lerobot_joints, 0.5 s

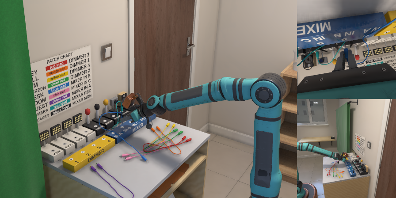R joints -25 1 116 45 9 -49, 733 338 87, 71 45 -54, -54 84 0, 11. Camera -710 1126 949, 76 -50 -41, -54 -84 2
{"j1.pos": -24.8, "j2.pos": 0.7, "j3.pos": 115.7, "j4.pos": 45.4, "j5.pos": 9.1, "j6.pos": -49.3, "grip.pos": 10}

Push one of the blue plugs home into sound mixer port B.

{"j1.pos": -24.7, "j2.pos": 1.0, "j3.pos": 116.2, "j4.pos": 48.8, "j5.pos": 8.7, "j6.pos": -52.7, "grip.pos": 0}
